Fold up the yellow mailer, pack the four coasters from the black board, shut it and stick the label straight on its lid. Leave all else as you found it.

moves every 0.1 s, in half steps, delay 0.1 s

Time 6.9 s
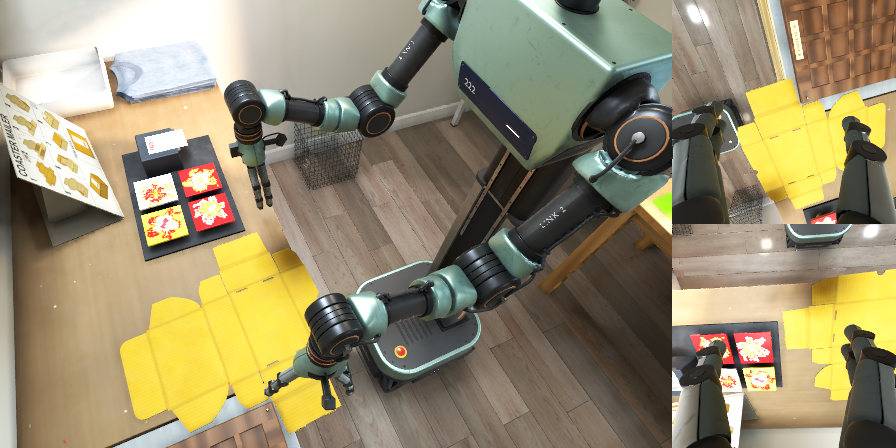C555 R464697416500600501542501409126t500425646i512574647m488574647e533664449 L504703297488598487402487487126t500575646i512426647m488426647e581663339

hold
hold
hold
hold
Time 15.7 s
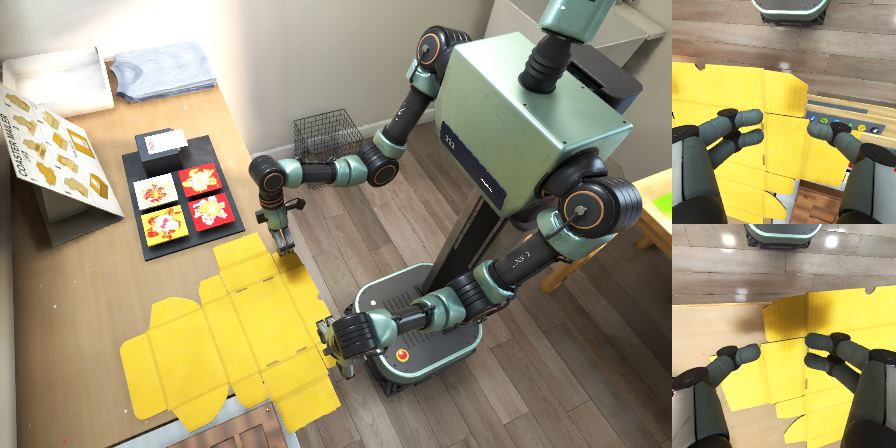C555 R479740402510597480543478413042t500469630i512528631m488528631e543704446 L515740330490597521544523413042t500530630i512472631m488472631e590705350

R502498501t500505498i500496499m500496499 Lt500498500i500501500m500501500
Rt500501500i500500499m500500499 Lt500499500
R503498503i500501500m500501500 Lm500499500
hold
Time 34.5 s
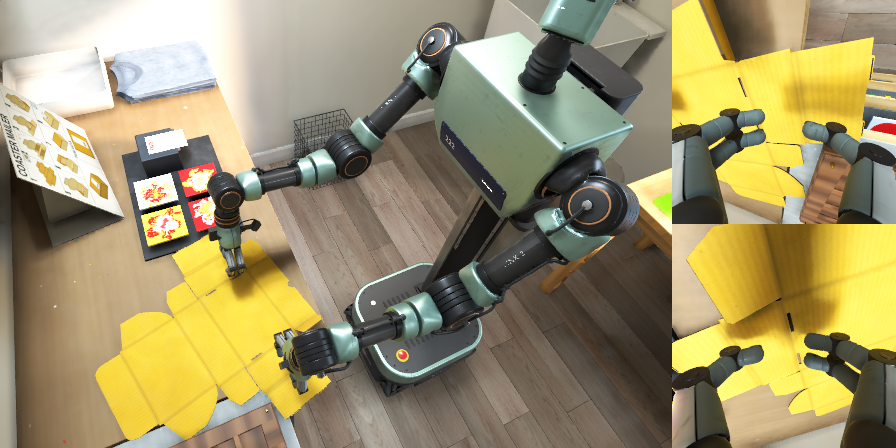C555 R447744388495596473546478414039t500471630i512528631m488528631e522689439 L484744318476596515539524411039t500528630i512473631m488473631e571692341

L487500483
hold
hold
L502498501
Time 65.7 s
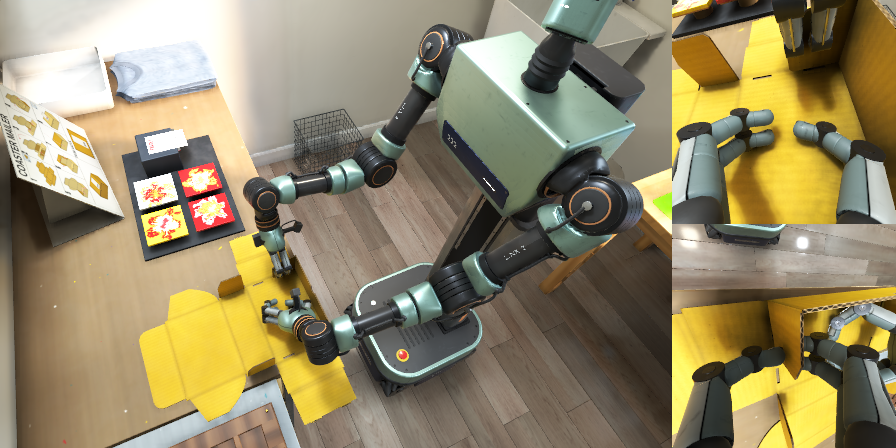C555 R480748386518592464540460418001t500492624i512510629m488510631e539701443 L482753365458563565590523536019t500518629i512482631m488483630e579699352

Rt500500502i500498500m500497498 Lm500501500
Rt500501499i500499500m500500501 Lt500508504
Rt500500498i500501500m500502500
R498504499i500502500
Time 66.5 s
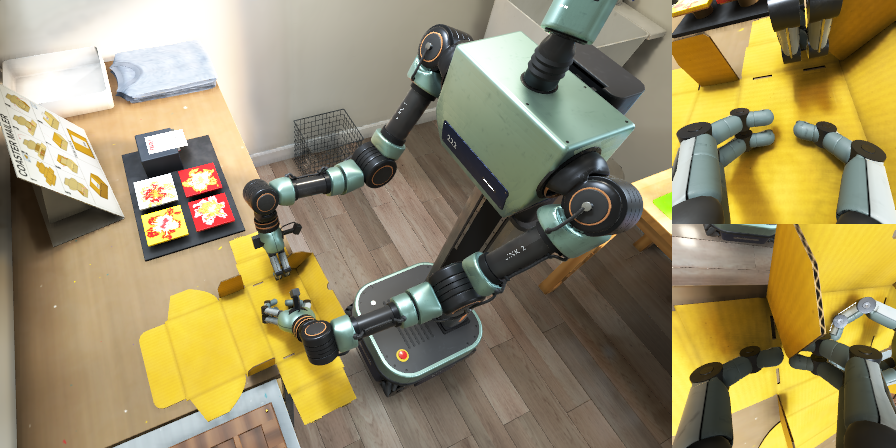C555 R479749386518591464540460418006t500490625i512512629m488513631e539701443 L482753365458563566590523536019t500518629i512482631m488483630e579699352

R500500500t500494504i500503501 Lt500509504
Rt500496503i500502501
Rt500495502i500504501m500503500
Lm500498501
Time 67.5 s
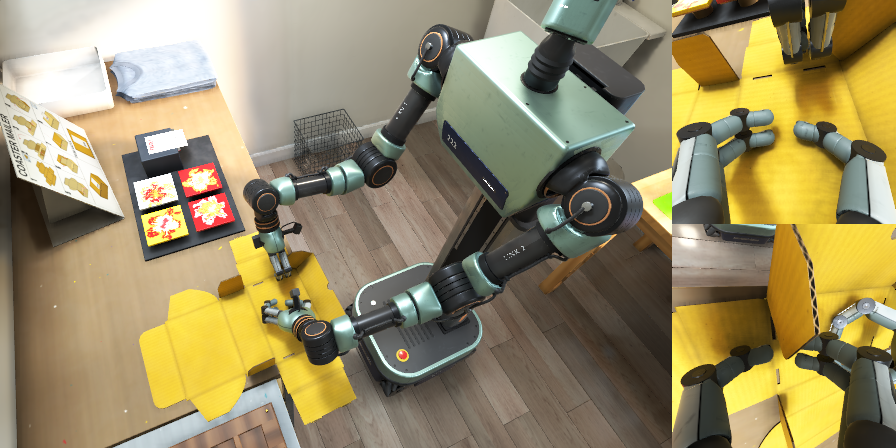C555 R480749386518591464540460418021t500481630i512519631m488518631e539701443 L482753365458563566590523536019t500518629i512482631m488483630e579699352

R466498485495500512500t500495500i500504500m500504500
R461498482496500514500t500497500
R458498479494500514500t500497500i500503500m500503499 Lm500496503
R456498477494500514500
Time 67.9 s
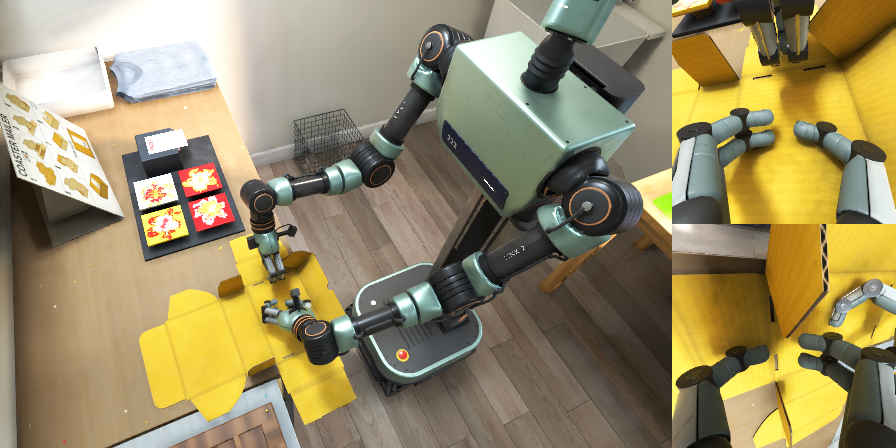C555 R472748382509591460544460419030t500476629i512523631m488523631e537700441 L482753365458563565590523536019t500518629i512482631m488483630e579699352

R461500482494500514500m500502500
R479500492
Lm500495503
hold
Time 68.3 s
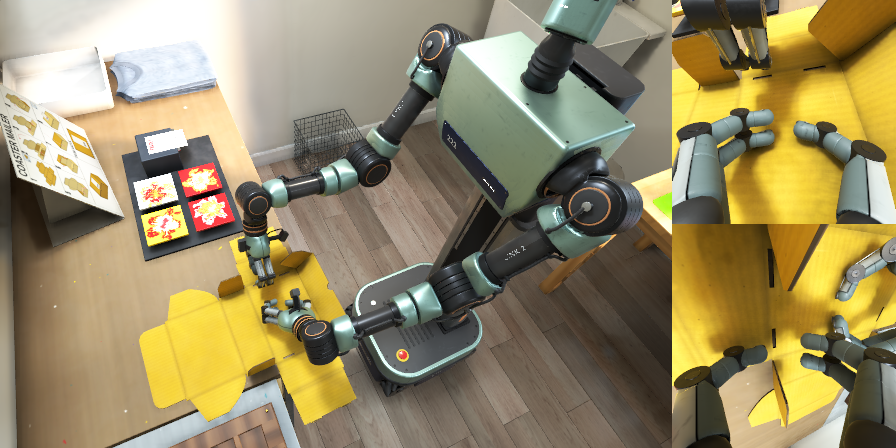C555 R467748380503591458546461420033t500475629i512524631m488524631e535698441 L482753365458563565590523537019t500518629i512482631m488483630e579699352

hold
hold
R476500488498502507500
R453500476494502516500
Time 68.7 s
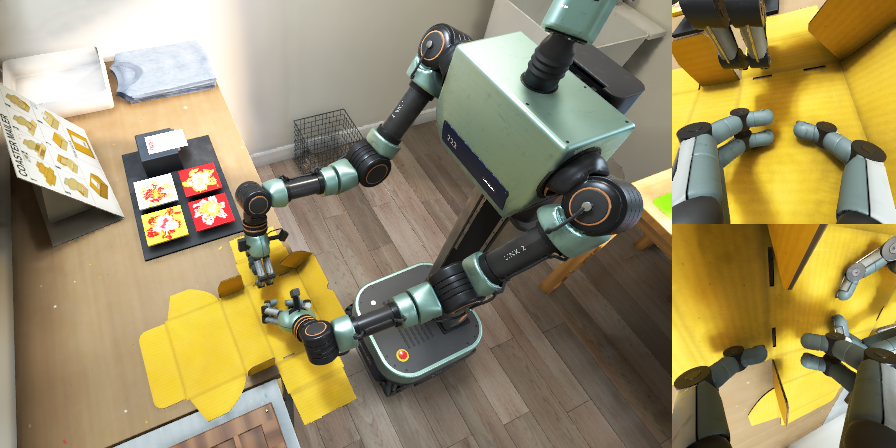C555 R464748378500590457547462420033t500475629i512524631m488524631e534698441 L482753365457563565590523537019t500518629i512482631m488482630e579699352

R439498470492500521500 Lt500509504
R439500470492500521500m500499500
R435498469490500524500
R442498471492500521500 Lm500495503
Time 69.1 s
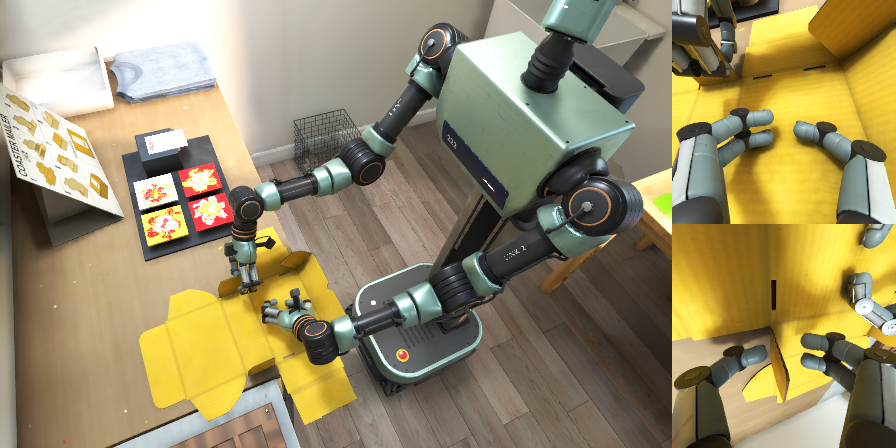C555 R453747373488587452552464423032t500475629i512524631m488524631e529694438 L482753365457563565590523537019t500518629i512482631m488482630e579699352

R461498482494500514500
hold
hold
hold
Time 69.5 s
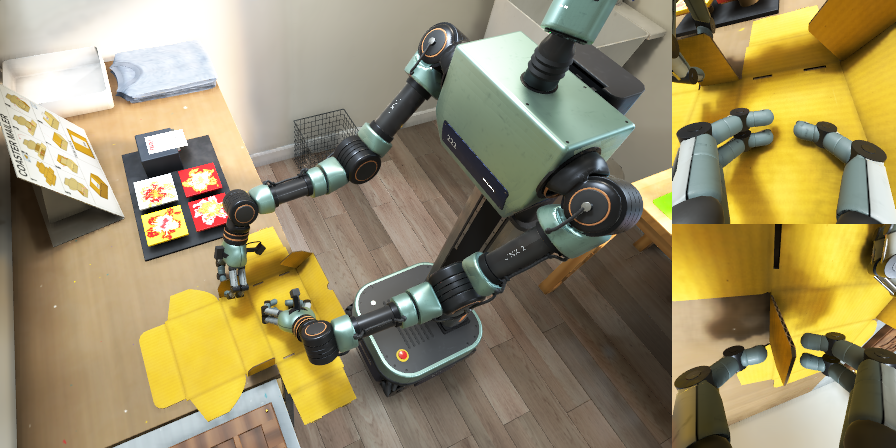C555 R448747371483585450554466423032t500475629i512524631m488524631e527692437 L482753365457563565590523537020t500518629i512482631m488481631e579700352

Rt500503499i500498499m500498499 Lm500496503
Rt500503500i500498500m500498500
Rt500503499i500498499m500498499
Rt500502500i500497500m500497500
Rt500501500i500499500m500499500 Lm500497503
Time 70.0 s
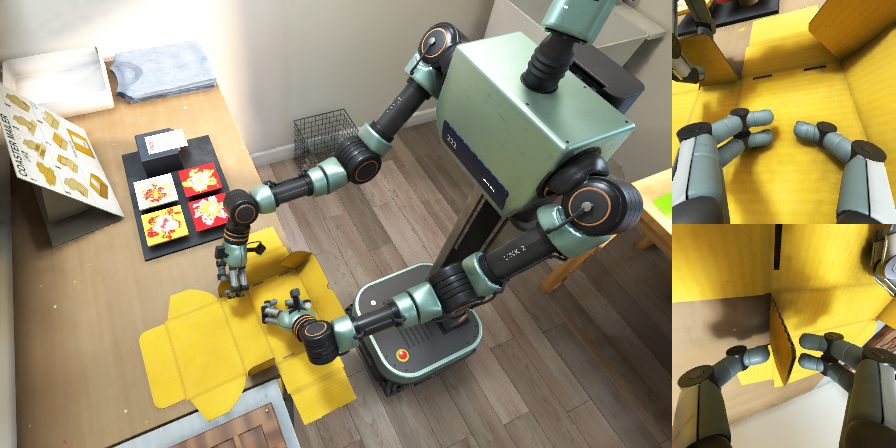C555 R448747370483585450554466423025t500479629i512521630m488520630e527692437 L482753365457563565590523537020t500518629i512482631m488481631e579699352

Rt500504499i500496499m500496499
Rt500500499i500499500m500499500
Rt500503499i500496499m500496499
Rt500499500i500500501m500500501
Rt500503500i500498500m500498500
Rt500499501i500500501m500500501
Rt500503499i500497499m500497499
Rt500501501i500499500m500500501 Lm500498503
Rt500502500i500499500m500498500
Rt500502502i500498501
Rt500502500i500498500m500498499 Lt500508504
Rt500505497i500495498m500495498
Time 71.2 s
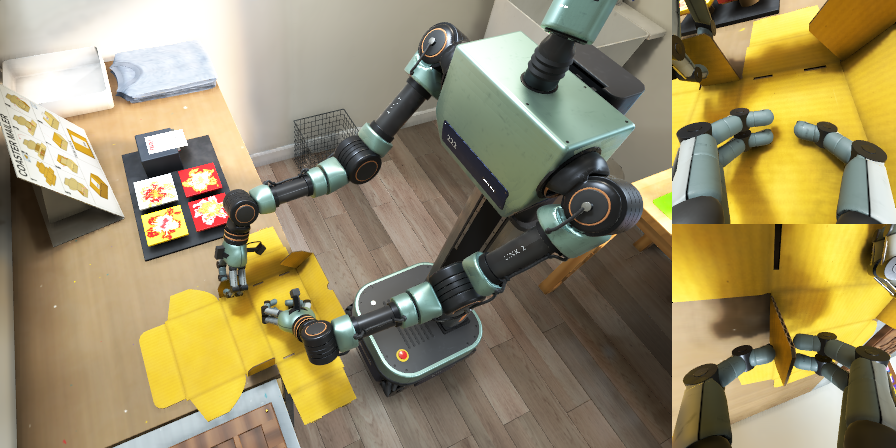C555 R448747370483585450554466423016t500483629i512516630m488516630e527692437 L481753365457563565590523537020t500519629i512482631m488482631e579700352

Rt500500499i500499500m500499500
Rt500503499i500498499m500498499
Rt500505498i500496498m500496498
Rt500508496i500493497m500493497
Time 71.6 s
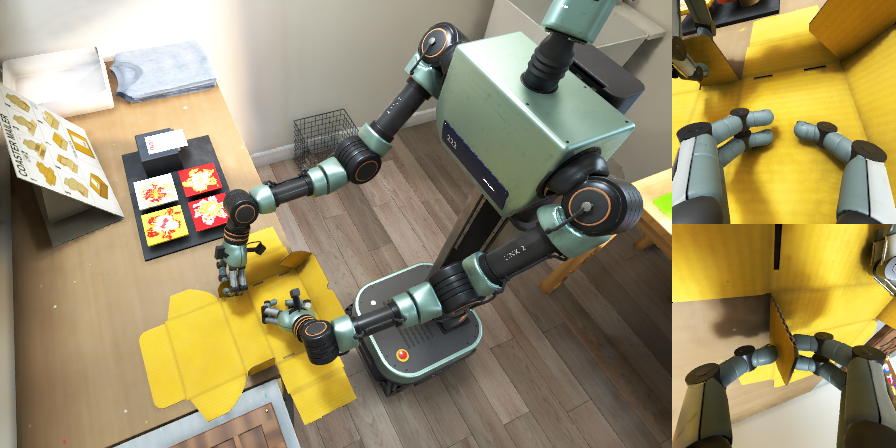C555 R448747370483585450554466423009t500487627i512513629m488512629e527692437 L481753365457563565590523537020t500519629i512482631m488482631e579700353

Rt500507497m500494498
Rt500504499i500496499
Rt500497503i500503502m500502502
Rt500500501i500500501m500499501 Lt500507504
Rt500504499i500497499m500496499
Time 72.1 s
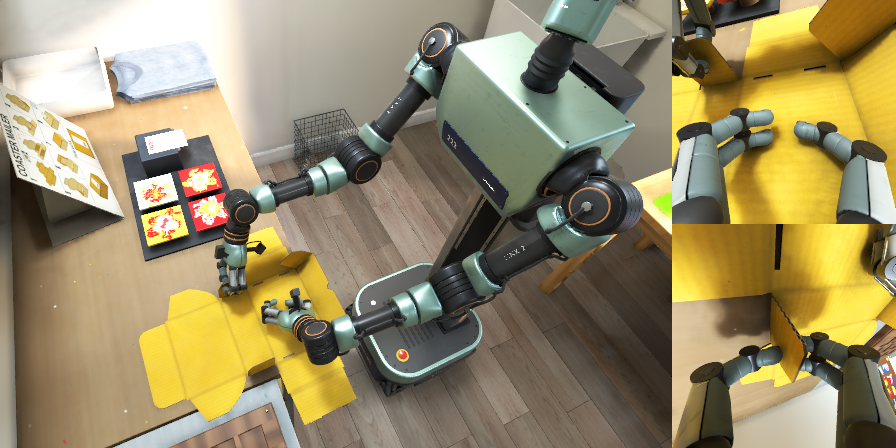C555 R448747371483585450554466423005t500489628i512511629m488510629e527692437 L481753365457563565590523537020t500519629i512482631m488482631e579700352

R498502499t500508496i500493497m500493497
hold
R504494501t500508496i500494498 Lm500498502
R511488503
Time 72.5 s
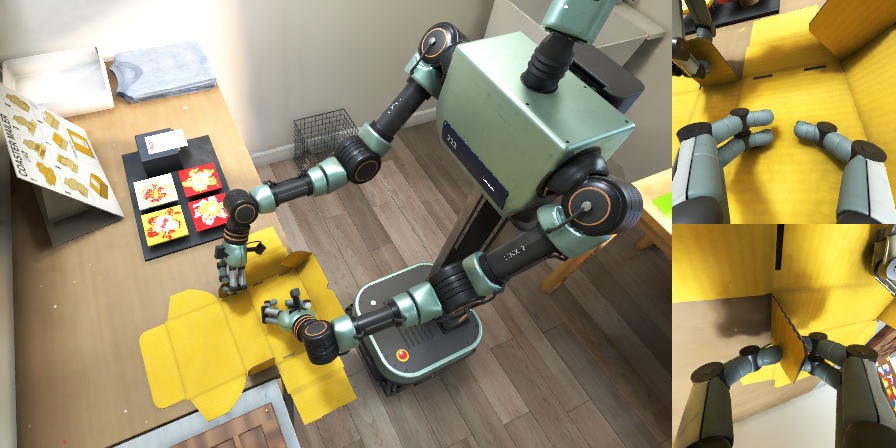C555 R448746371482585450554466423002t500490628i512509629m488509629e528692438 L481753365457563565590523537020t500519629i512482631m488482631e579700352

R519484507m500494497
R526482509t500509495i500493496m500493497
R531484512
R535486513
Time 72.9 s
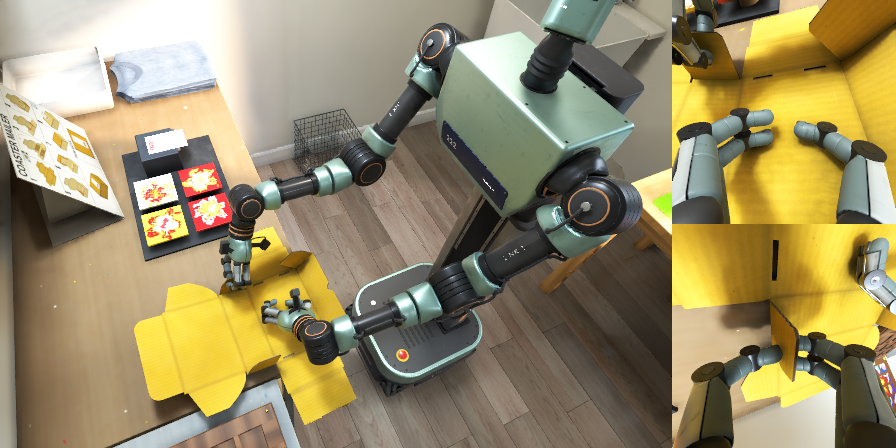C555 R453743373482585450554466423001t500490629i512508630m488508630e532696439 L481753365457563565590523537020t500519629i512482631m488482631e579700353

R539492513
R540498515
R540504517
R540508517
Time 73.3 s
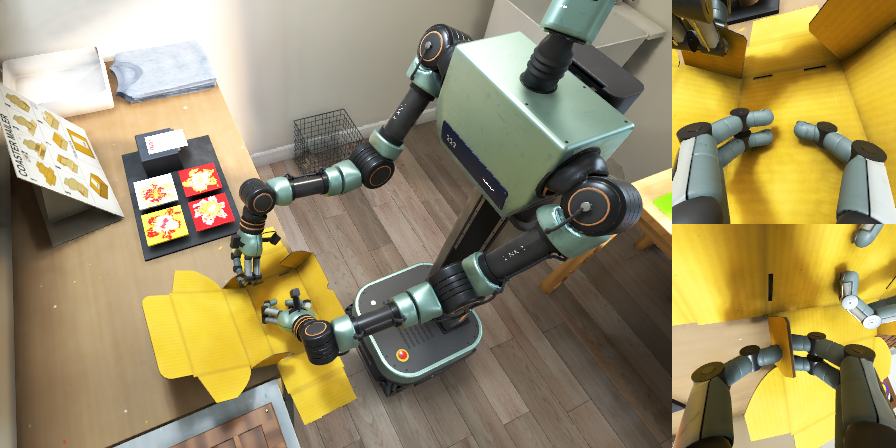C555 R459742376482584450555466423001t500490629i512508630m488508630e539701441 L482753365457563565590523537020t500519629i512482631m488482631e579700353

R537514514 Lt500506504
R536520515 Lm500499502
R533524513
R531526512
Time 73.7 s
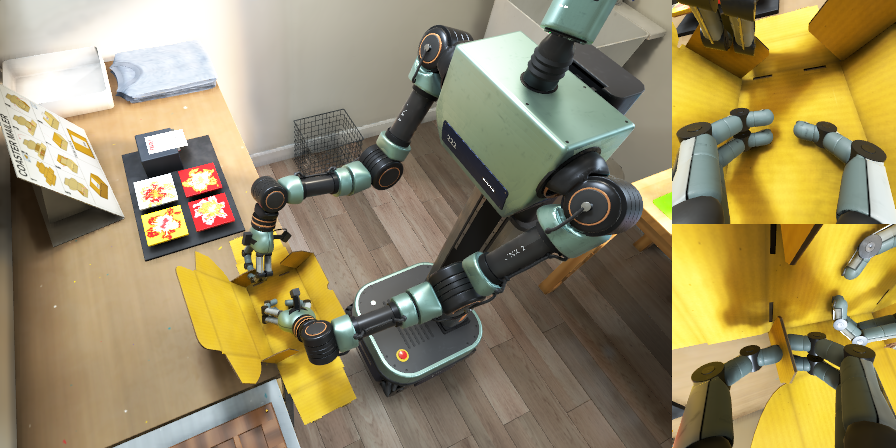C555 R465744379481584450555466423001t500490628i512508630m488508629e546704444 L482753365457563565590523537020t500518629i512482631m488481631e579700353

R526526509
R521526506
R514524498
R510522493 Lt500507504
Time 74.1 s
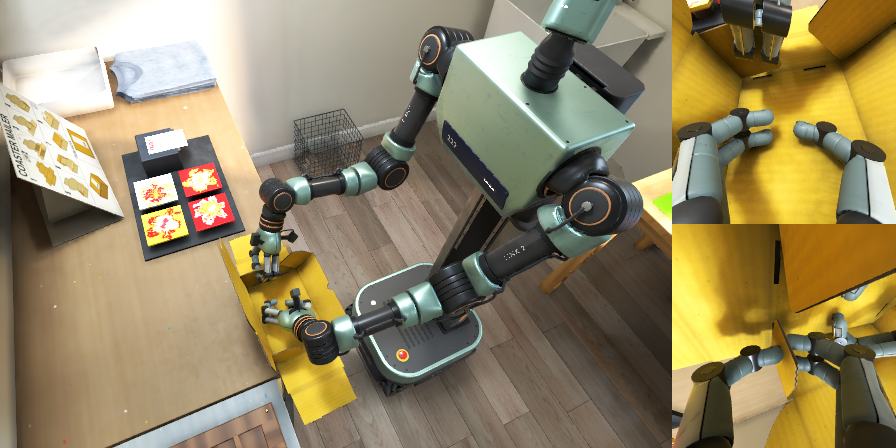C555 R468747380481584449554466423001t500491627i512509631m488509629e549706445 L482753365457563565590523537020t500518629i512482631m488481631e579700352

R506518492t500508497i500491493m500493497
Lm500500502
hold
Rt500507499i500489492
L512534505m500501501
L507508502t500508504
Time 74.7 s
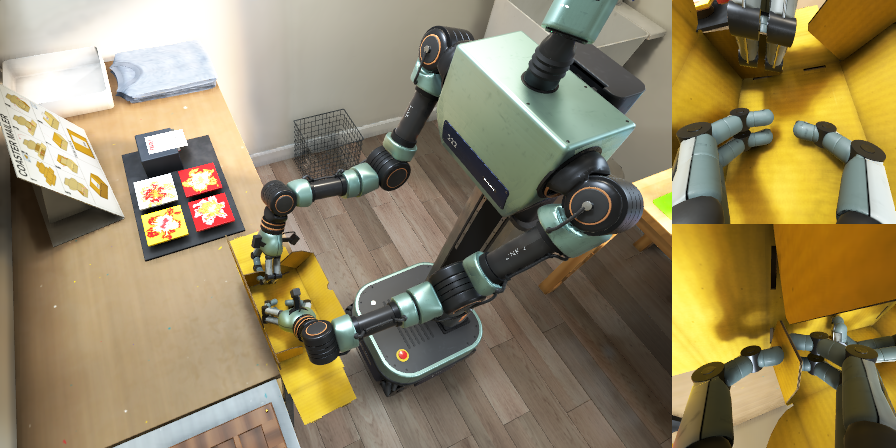C555 R468748380481584449554466423001t500491626i512510631m488509630e550706444 L482753365457563565590523537020t500518629i512482631m488481631e579700352

L506478498
L518454482502498501500
L533432463506494498500t500500499m500501499
Rt500505499 L552428443508494491500t500495497m500500499
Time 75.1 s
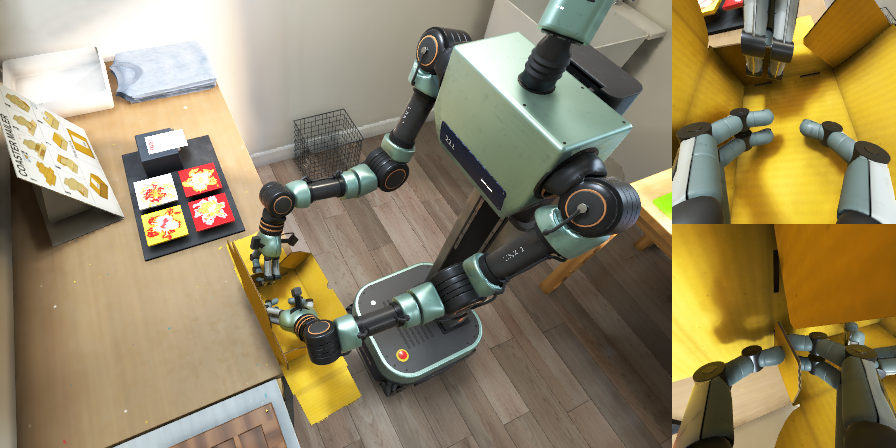C555 R468748379482584449554466423000t500492626i512509630m488510630e550706444 L485745361457563565590521539026t500525633i512482631m488482632e584702353

L555424430509496489500
L552434416510498491500t500496498
L554450405512500492500
Rt500505500i500489492m500491496 L552482406513502494500
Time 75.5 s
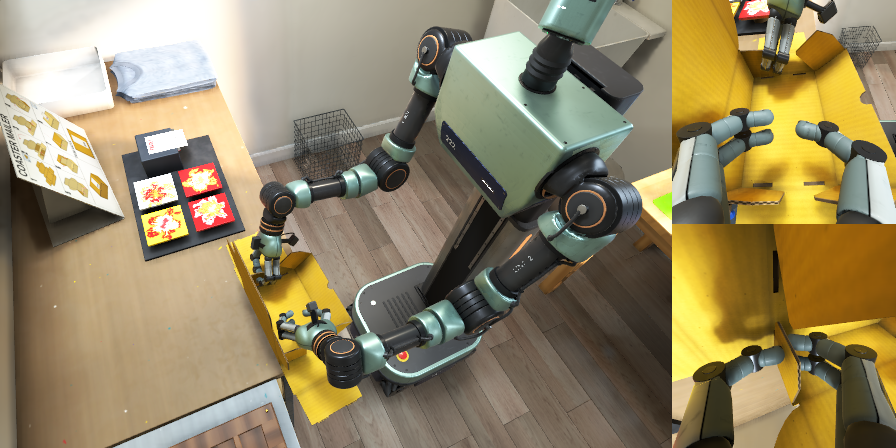C555 R468748379482584449554466423001t500492627i512509630m488510630e550706444 L496732345460561568590512542021t500520630i512482631m488482631e591703339

L546510416512504497500
L542530429511502501500
L536536444509502504500
L530536460507502504500
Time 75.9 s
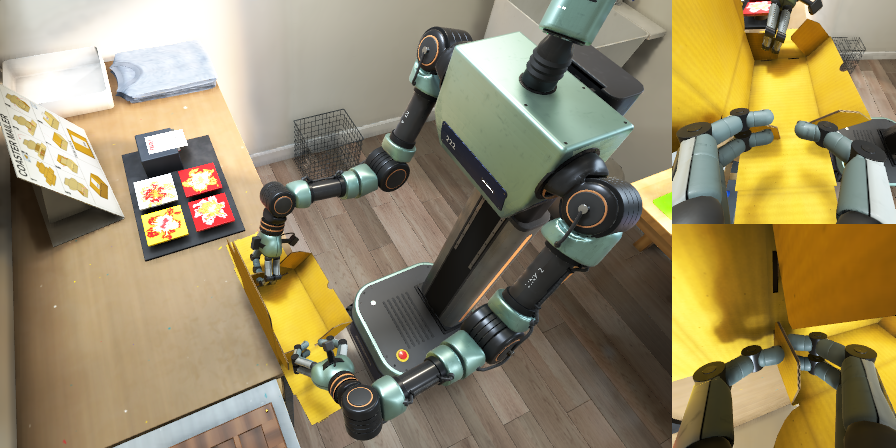C555 R468748379482584450554466423001t500492627i512509630m488509630e550706444 L505737328461555574591509541021t500519629i512482631m488482631e596701327

L523528470506502505500
L514516483
hold
hold
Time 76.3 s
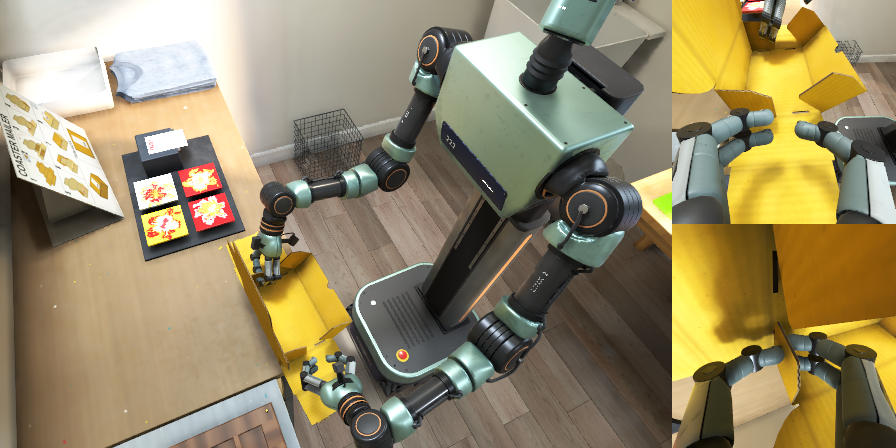C555 R468748379482584450554466423000t500492627i512509630m488509630e550706444 L508740325461553575591509541021t500519629i512482631m488482631e597700324

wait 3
L503498503
hold
Rt500505501i500489491m500491495 L503498503
hold
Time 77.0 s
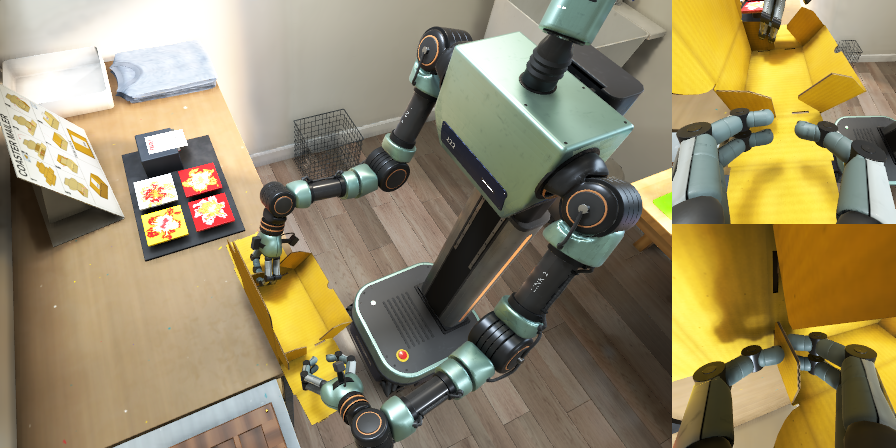C555 R468748379482584450554466423000t500492627i512509630m488509630e550706444 L508740326461553575591510541021t500519629i512482631m488482631e597700324

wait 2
Lt500507505i500493505m500493505
Lt500531512i500469513m500469513
Lt500560507i500438508m500438508
Lt500570492i500430495m500430495
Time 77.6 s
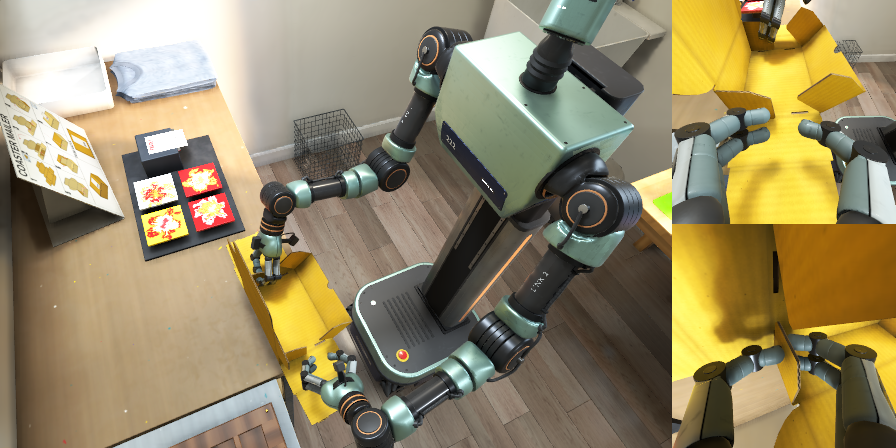C555 R468748379482584450554466423000t500492627i512509630m488509630e550706444 L508740326461553575591509541057t500537639i512464641m488464642e598700324

Lt500551485i500448486m500448486
Rt500504501i500488490
Lt500510493i500488492m500489492
Lt500505497
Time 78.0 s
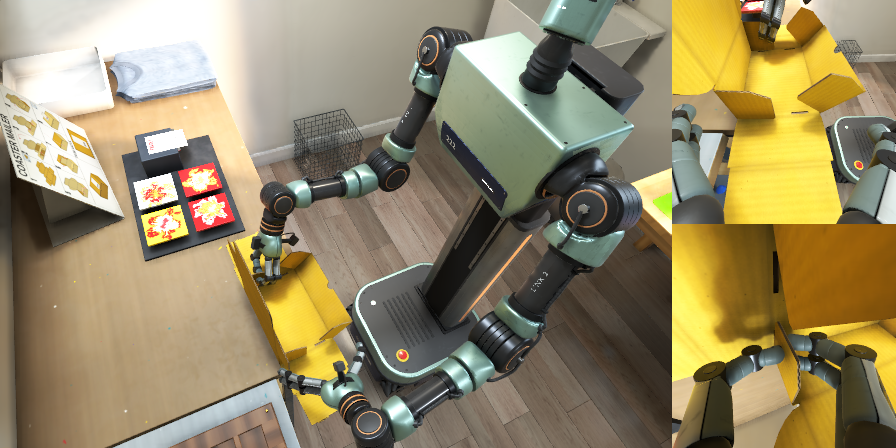C555 R468748379482584450554466423000t500492627i512509630m488509630e550706444 L508740326461553575591509541126t500598628i512402631m488402632e598700324

L501500502i500497498
L490522517507492504500m500498499
L480550537517484508500
L477556548519484507500
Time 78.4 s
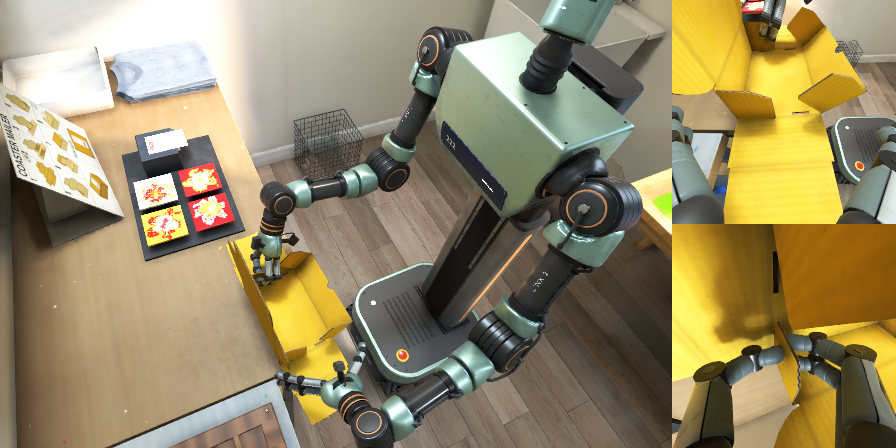C555 R468748379482584450554466423000t500492627i512509630m488509630e550706444 L507743328457550576589509544126t500602626i512397628m488398629e598701327

L476538547512490505500
L476518545505494503500
L479508544t500498502i500502502m500503502
L489500534t500497502m500502502
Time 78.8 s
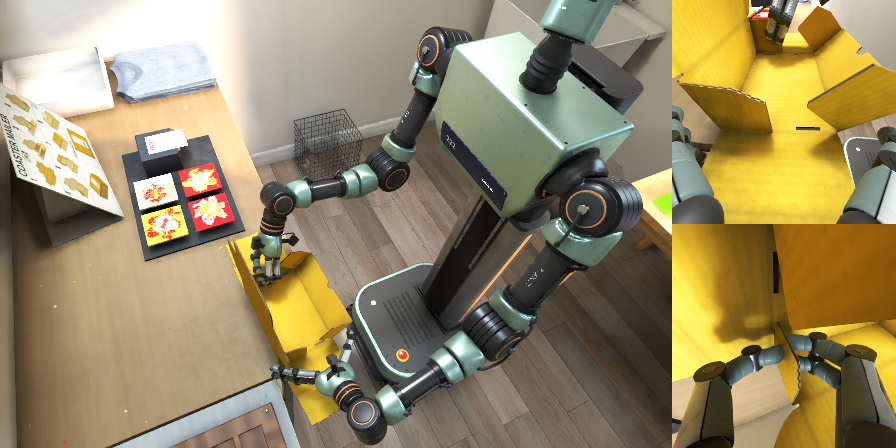C555 R468748379482584450554466423001t500491627i512509630m488509630e550706444 L501750337451542576586508551126t500602626i512397628m488397629e595703333

L501496525501500498500t500498501i500502501m500502501
L506496513503502495500t500496504i500501500m500504502
L504496505503502495500t500501500i500501501
L498496499503502495500t500501499m500504502
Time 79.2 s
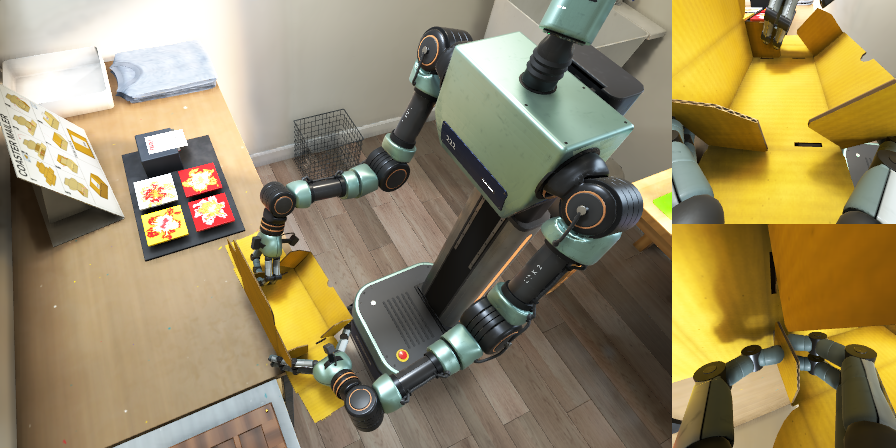C555 R468748379482585450554466423001t500491628i512509630m488509630e550706444 L501750341451542576586506551126t500599628i512399629m488402632e596704334

L494496493m500505503
L493496490501502498500m500505503
L497498488501502498500m500507505
L497496488501502498500t500498502i500502501m500501500
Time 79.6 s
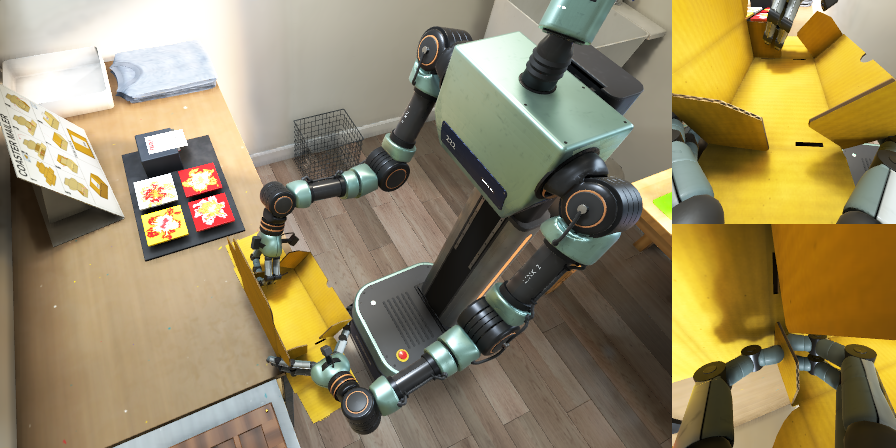C555 R468749379482584450554466423001t500491628i512509630m488509630e550706444 L500749339453542578586504550126t500601627i512398629m488408635e593702332

L497498488501500496500t500490507i500508505m500506503
L495498491t500482512i500513510m500512506
Lt500479512i500515510m500516508
Lt500481510i500515508m500518508
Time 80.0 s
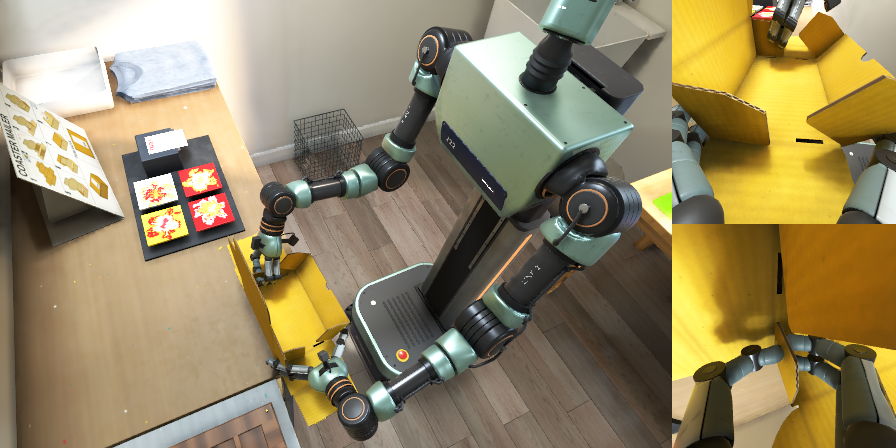C555 R468749379482585450554466423001t500491628i512509630m488509630e550706444 L499749337454542578586502550126t500589635i512409637m488414638e591701331

Lt500485508i500514507m500519508
Lt500484508i500515505m500522508
Lt500485507i500513504m500521508
R504504501499500498500 Lt500485507i500511504m500521508
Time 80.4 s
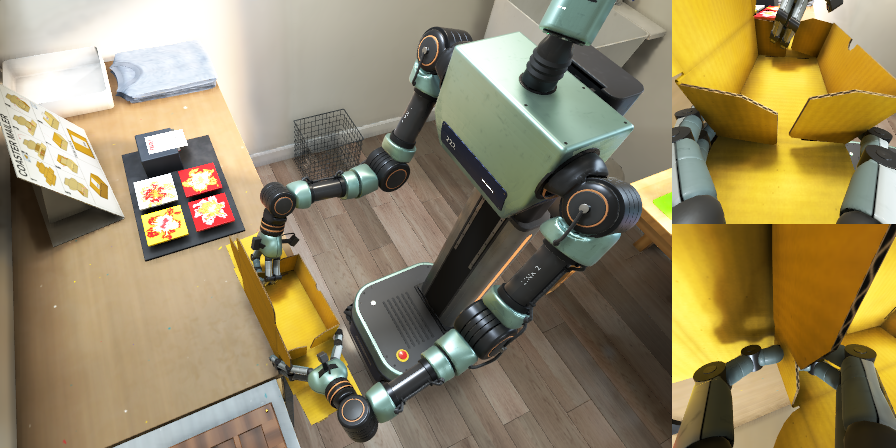C555 R468749379482585450554466423001t500491628i512509630m488509630e550706444 L499749337453543578586501551126t500581639i512419641m488421642e591701331

Lt500482507i500511504m500523508
Lt500475510i500518508m500531510
Li500518508
Rt500504500i500490493m500493496 Lt500476509i500517507m500527509
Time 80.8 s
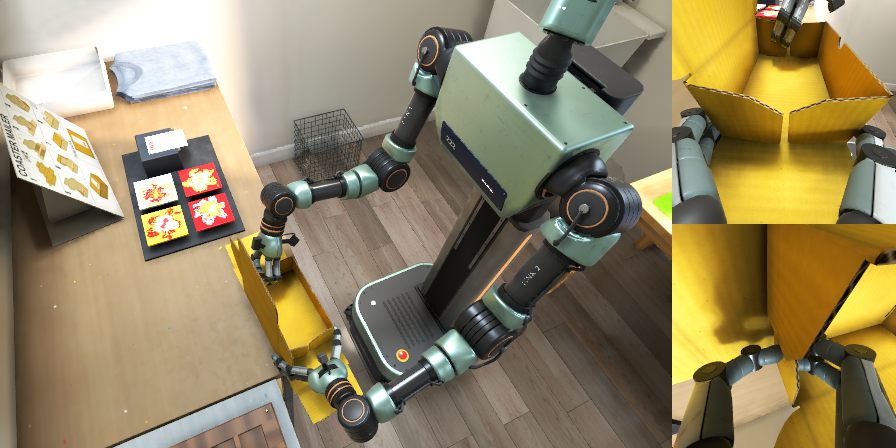C555 R468749379482585450554466423001t500491629i512508630m488509630e550706444 L499749336453543577586501551126t500580641i512423643m488423644e592701331

Rt500502500i500496497m500497499 Lt500482507i500513505m500522507
Rt500499500i500501500m500501500 Lt500486506i500510504m500519507
Rt500498500i500502500m500502500 Lt500488505i500508504m500518506
Rt500497500i500503500m500503500 Lt500489505i500507503m500517506
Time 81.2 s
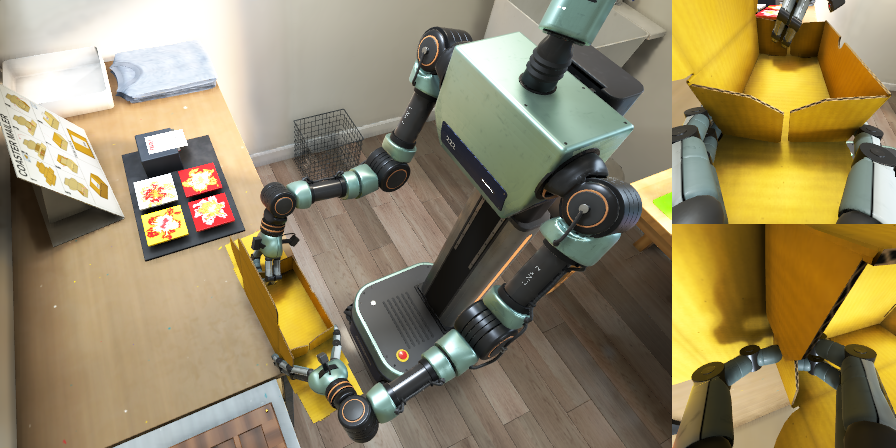C555 R468749379482585450554466423004t500489629i512509630m488509630e550706444 L499750337453543577586501551126t500582641i512422644m488423645e592701331

L500496508t500490505m500516506
Li500507503m500515505
Lt500490505
R501498502t500499500i500502500m500502500 Li500505502m500515505
